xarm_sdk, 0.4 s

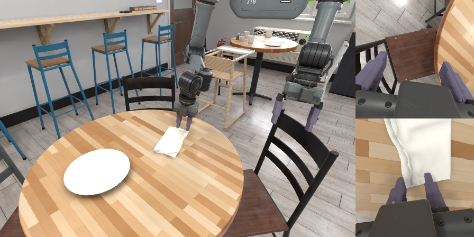R 382 -302 822, -4 -12 -99, -13 -98 12, 34. L 519 70 970, 29 -12 -95, -2 -99 11, 94. Base. Camera 1142 -162 1330, -83 -18 -52, -21 98 0
right.set_servo_cartesian([382.5, -301.6, 822.4, 173.1, 1.3, -7.8])
right.set_gripper_position(308)
left.set_servo_cartesian([519.0, 70.1, 970.4, 173.1, -16.8, 0.6])
left.set_gripper_position(850)
base.move(0.0, 0.0, 0.0)

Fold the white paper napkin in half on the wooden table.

right.set_servo_cartesian([384.2, -309.7, 823.8, 180.0, -0.1, -1.3])
left.set_servo_cartesian([519.0, 70.2, 970.4, 173.1, -16.8, 0.6])
base.move(-0.1, -0.1, 0.0)
